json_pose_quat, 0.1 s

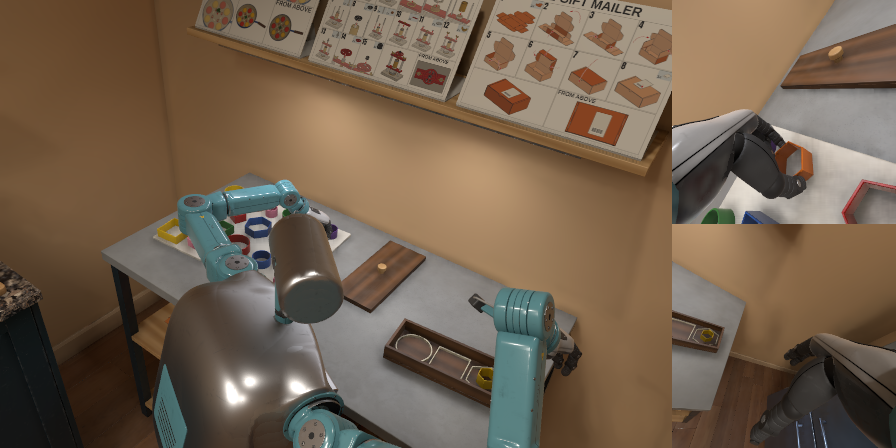R 436 -363 389, 0 0 -100, 100 0 0, 96, tips 15 -12 123, 21 106 124, 4 106 125. L 482 553 38, 0 0 -100, -100 -2 0, 30, tips 15 -15 124, 15 -76 125, 6 -44 72. Base. Camera -190 -759 1110, 40 72 -56, 89 -45 6
{"right": {"position": [0.436, -0.363, 0.389], "rotation": [0.001, -0.707, -0.707, 0.001], "gripper": 0.096, "thumb": [0.015, -0.012, 0.123], "index": [0.021, 0.106, 0.124], "middle": [0.004, 0.106, 0.125]}, "left": {"position": [0.482, 0.553, 0.038], "rotation": [0.000, -0.716, 0.698, -0.001], "gripper": 0.030, "thumb": [0.015, -0.015, 0.124], "index": [0.015, -0.076, 0.125], "middle": [0.006, -0.044, 0.072]}, "base": [0.000, 0.000, 0.000]}

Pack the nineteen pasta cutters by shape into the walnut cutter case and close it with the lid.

{"right": {"position": [0.436, -0.363, 0.390]}, "left": {"position": [0.482, 0.553, 0.037], "rotation": [0.000, -0.716, 0.698, 0.000], "gripper": 0.015, "thumb": [0.015, -0.026, 0.123], "index": [0.016, -0.065, 0.124], "middle": [0.006, -0.044, 0.069]}}
